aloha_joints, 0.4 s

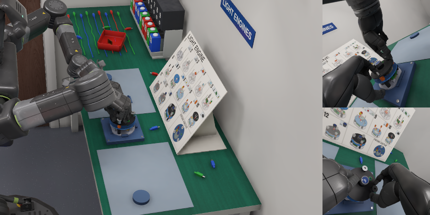R joints 130 18 -115 119 75 -82 123, 464 -56 84, 2 1 -100, 92 -39 2, 12, tips 14 28 124, 16 66 126, 7 44 64, -10 41 57, -22 42 52. L joints 101 50 -109 131 5 -33 84, 463 24 61, 36 -40 -84, -57 62 -54, 28, tips 15 -17 125, 15 -77 126, 6 -44 75, -10 -40 66, -21 -39 60. Torso joints 179. Base. Camera 163 -1469 1246, 24 76 -60, 97 -25 8
[1.761, 0.879, -1.897, 2.286, 0.084, -0.579, 1.468, 0.29, 0.015, -0.017, 0.125, 0.015, -0.077, 0.126, 0.006, -0.044, 0.075, -0.010, -0.040, 0.066, -0.021, -0.039, 0.060, 2.271, 0.316, -2.007, 2.074, 1.308, -1.439, 2.150, 0.13, 0.014, 0.028, 0.124, 0.016, 0.066, 0.126, 0.007, 0.044, 0.064, -0.010, 0.041, 0.057, -0.022, 0.042, 0.052, 0.179, 0.000, 0.000, 0.000]

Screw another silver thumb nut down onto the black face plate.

[1.767, 0.876, -1.903, 2.284, 0.095, -0.580, 1.464, 0.27, 0.015, -0.017, 0.125, 0.016, -0.072, 0.125, 0.006, -0.044, 0.075, -0.010, -0.040, 0.067, -0.021, -0.039, 0.060, 2.276, 0.611, -2.060, 2.171, 1.157, -0.898, 1.296, 0.12, 0.015, 0.028, 0.124, 0.015, 0.066, 0.126, 0.006, 0.044, 0.072, -0.010, 0.041, 0.063, -0.021, 0.039, 0.058, 0.178, 0.000, 0.000, 0.000]
